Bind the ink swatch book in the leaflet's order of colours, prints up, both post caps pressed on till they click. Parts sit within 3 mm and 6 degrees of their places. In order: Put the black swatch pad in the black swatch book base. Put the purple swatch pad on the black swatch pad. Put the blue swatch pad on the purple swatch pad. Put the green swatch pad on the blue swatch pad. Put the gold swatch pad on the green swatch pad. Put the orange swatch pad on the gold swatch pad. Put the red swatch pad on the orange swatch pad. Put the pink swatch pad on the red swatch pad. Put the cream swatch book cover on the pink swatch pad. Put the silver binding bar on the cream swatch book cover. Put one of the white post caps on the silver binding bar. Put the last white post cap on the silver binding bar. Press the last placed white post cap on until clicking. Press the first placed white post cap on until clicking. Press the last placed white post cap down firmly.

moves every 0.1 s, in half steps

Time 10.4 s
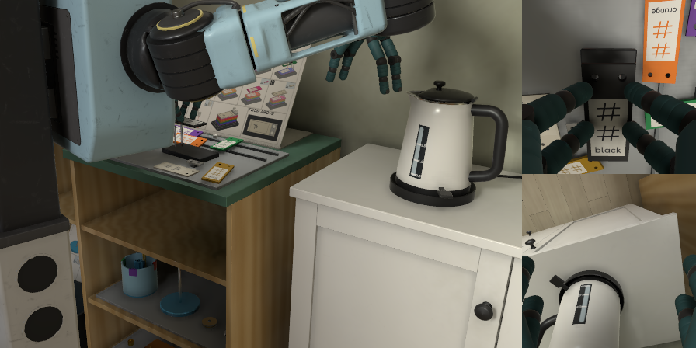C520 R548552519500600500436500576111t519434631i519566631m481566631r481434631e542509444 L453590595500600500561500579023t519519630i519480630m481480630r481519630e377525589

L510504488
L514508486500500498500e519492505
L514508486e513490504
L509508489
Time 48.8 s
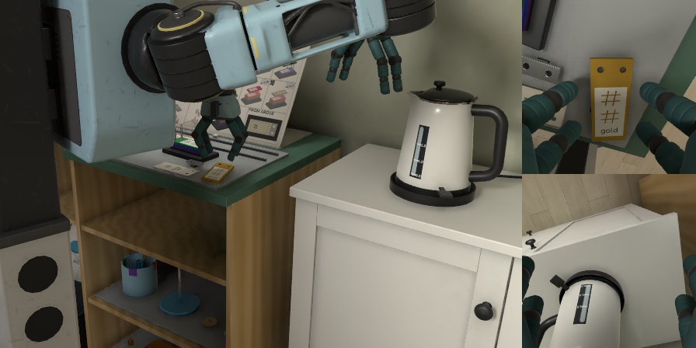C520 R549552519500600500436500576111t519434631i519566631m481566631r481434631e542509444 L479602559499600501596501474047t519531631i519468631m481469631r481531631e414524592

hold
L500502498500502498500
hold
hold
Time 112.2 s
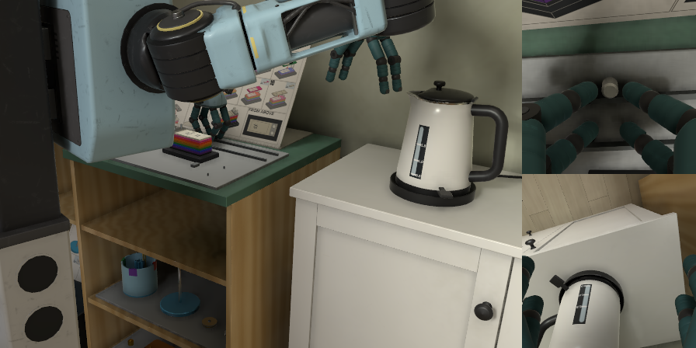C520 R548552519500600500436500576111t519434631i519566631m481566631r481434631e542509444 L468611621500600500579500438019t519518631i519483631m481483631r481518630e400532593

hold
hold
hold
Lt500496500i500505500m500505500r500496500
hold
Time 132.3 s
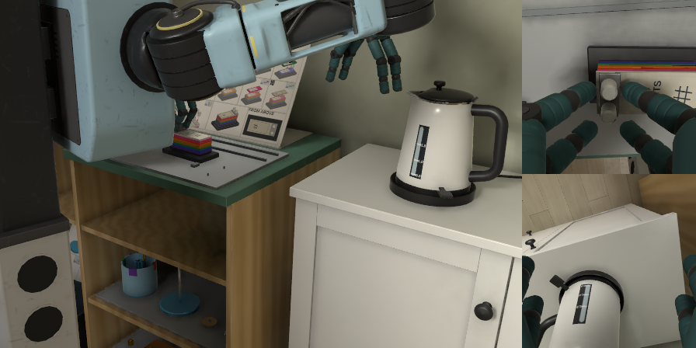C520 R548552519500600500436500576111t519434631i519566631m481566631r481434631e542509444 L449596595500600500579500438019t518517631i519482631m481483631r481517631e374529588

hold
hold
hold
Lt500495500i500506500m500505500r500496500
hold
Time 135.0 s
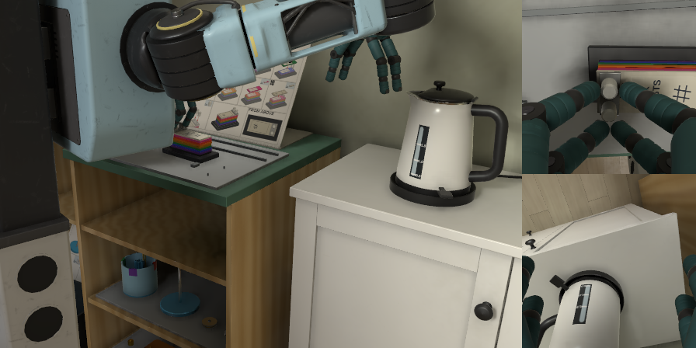C520 R548552519500600500436500576111t519434631i519566631m481566631r481434631e542509444 L449595595500600500579500438015t518516631i519485631m481492631r481510631e373529588

Lt500502500i500496500m500490500
Li500499500r500506500
hold
L495498493
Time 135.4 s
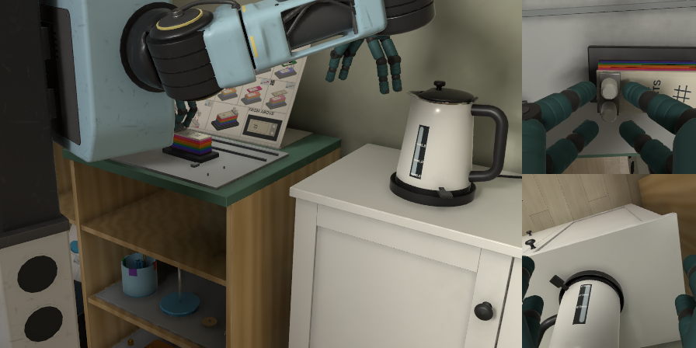C520 R548552519500600500436500576111t519434631i519566631m481566631r481434631e542509444 L449595595500600500579500438019t518518631i519482631m481483631r481517631e373529588

L490500485m500499500
L483502478
L480504475
L483502478
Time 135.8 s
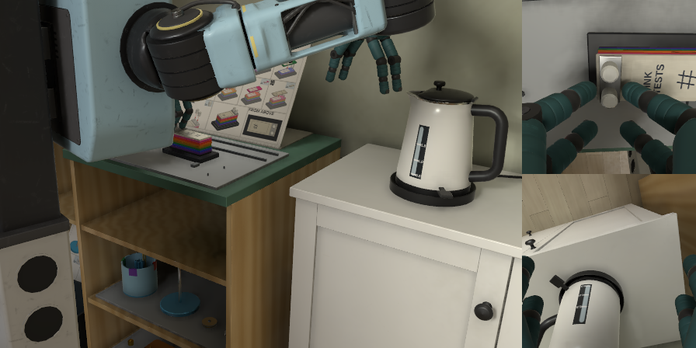C520 R548552519500600500436500576111t519434631i519566631m481566631r481434631e542509444 L446596592500600500579500438019t518518631i519483631m481483631r481517631e371529587

L490500485
hold
hold
hold
Lt500495500i500506500m500505500r500496500
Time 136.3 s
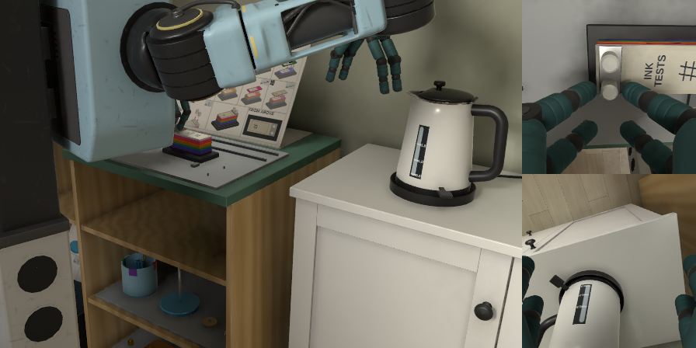C520 R548552519500600500436500576111t519434631i519566631m481566631r481434631e542509444 L446596591500600500579500438019t518518631i519483631m481483631r481517631e370529586

hold
Lt500495500i500506500m500505500r500496500
Lt500495500i500506500m500506500r500496500
Lt500501500i500501499m500506500r500496500
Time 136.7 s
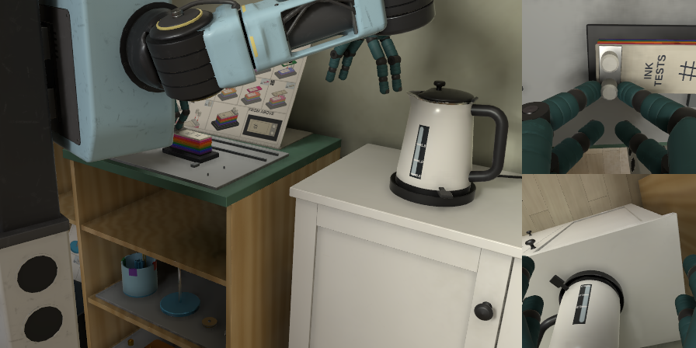C520 R548552519500600500436500576111t519434631i519566631m481566631r481434631e542509444 L446596591500600500579500438009t518513632i519487632m481489631r481512631e370529586

L500500498t500501500m500506500r500496500
Lm500506500r500495500
hold
Lr500495501
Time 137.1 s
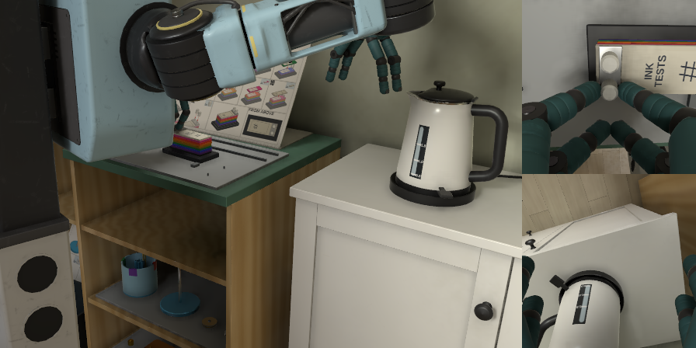C520 R548552519500600500436500576111t519434631i519566631m481566631r481434631e542509444 L446596591500600500579500438011t518514632i519487631m481494632r481509631e370529586

Lt500497499i500503499m500503498r500498499
Lt500494498i500508497m500508496r500494497
hold
L500496498r500494497
L500494498
L500492498
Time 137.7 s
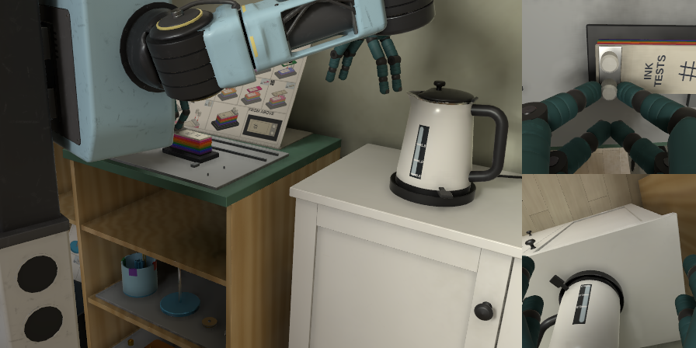C520 R548552519500600500436500576111t519434631i519566631m481566631r481434631e542509444 L446596591500600500579500438009t518513631i519487631m481495631r481508631e370529586

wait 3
Lt500497499i500506498m500505498r500495498
L500498498t500499499i500502499m500502499r500498499
Lt500501500i500499500m500499500r500501500
L499494496t500503500i500497500m500497500r500503500
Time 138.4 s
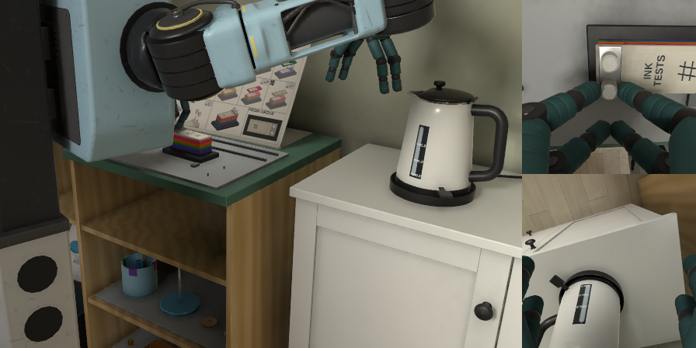C520 R548552519500600500436500576111t519434631i519566631m481566631r481434631e542509444 L446595591500600500579500438011t518513631i519486631m481495631r481508631e370529586

L497482496t500505500i500495500m500495500r500505500
L498466498t500516500i500484500m500479500r500518500
L496446499t500526500i500474500m500468500r500529500
L490428501t500523500i500476500m500469500r500528500
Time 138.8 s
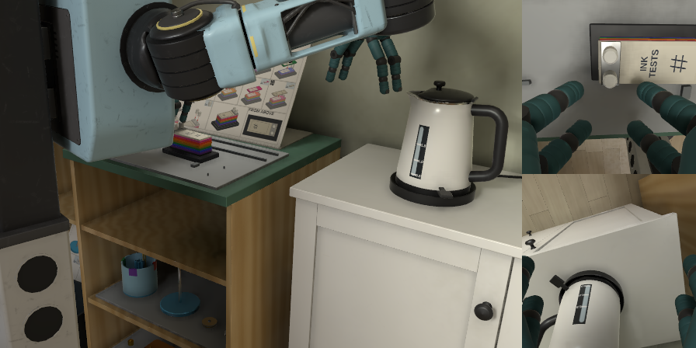C520 R548552519500600500436500576111t519434631i519566631m481566631r481434631e542509444 L445589591500600500579500438050t518534632i519468632m481472632r481529632e369529586

L477414509
L458406516m500490499
L435404525
L418408534r500502500
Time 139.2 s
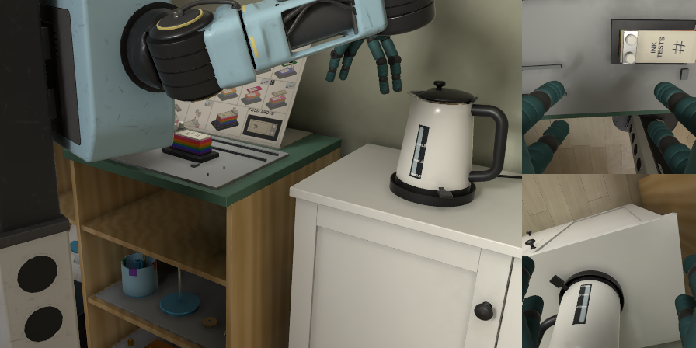C520 R548552519500600500436500576111t519434631i519566631m481566631r481434631e542509444 L437573594501600500579500438069t518543631i519457631m481458631r481542631e363528582

L405418540e449516465
Re501504504 L403432542e455524464
L412450537
L431466528
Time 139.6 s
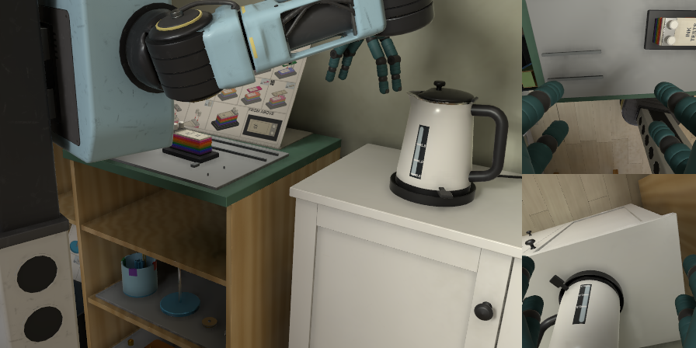C520 R548551519500600500436500576111t519434631i519566631m481566631r481434631e542509444 L421561602501600500579499438070t518543631i519457631m481457631r481543631e354532575

L456484516
hold
hold
hold
L499498496
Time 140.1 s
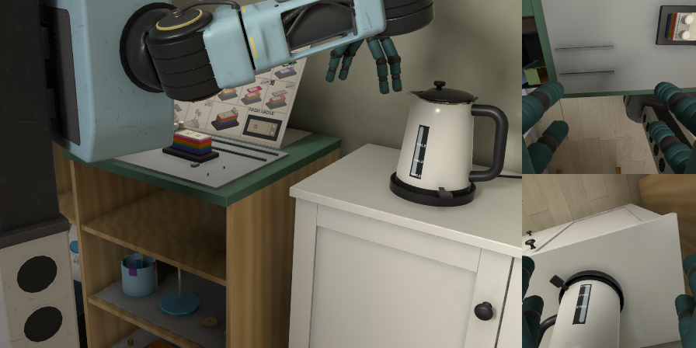C520 R548552519500600500436500576111t519434631i519566631m481566631r481434631e542509444 L418560603500600500579500438070t518543631i519457631m481457631r481543631e353533573

hold
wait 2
L501496496
hold
hold
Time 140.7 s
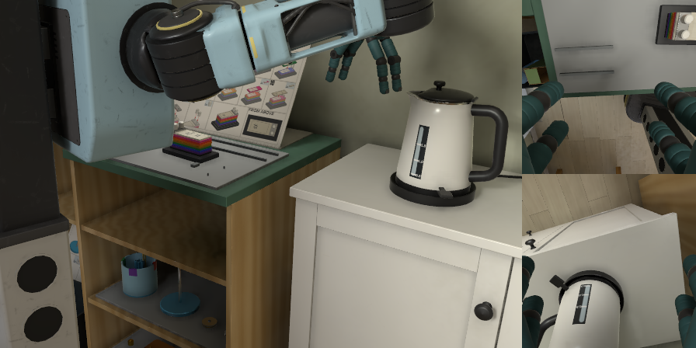C520 R548552519500600500436500576111t519434631i519566631m481566631r481434631e542509444 L418560603500600500579500438070t518543631i519457631m481457631r481543631e353533574

hold
hold
hold
hold
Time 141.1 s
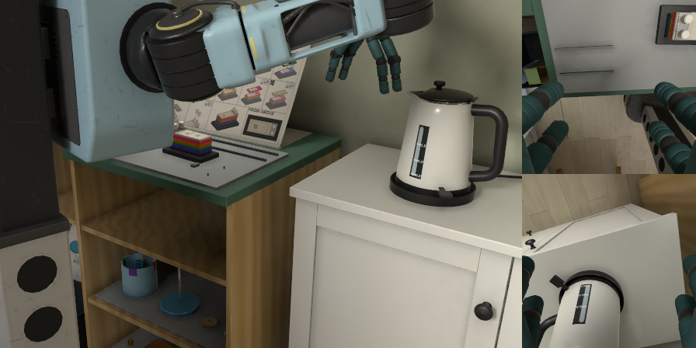C520 R548552519500600500436500576111t519434631i519566631m481566631r481434631e542509444 L418560603500600500579500438070t518543631i519457631m481457631r481543631e353533574

hold
hold
hold
hold
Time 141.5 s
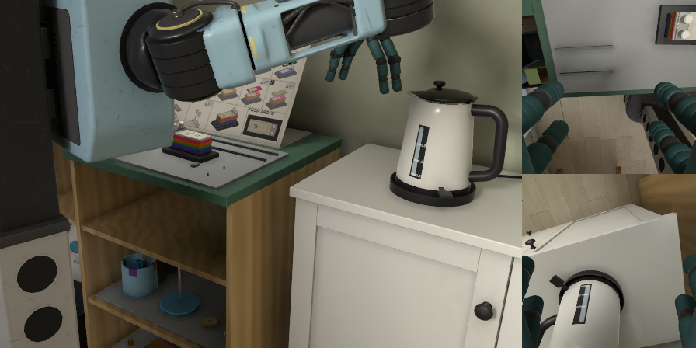C520 R548552519500600500436500576111t519434631i519566631m481566631r481434631e542509444 L418560603500600500579500438070t518543631i519457631m481457631r481543631e353533574

done
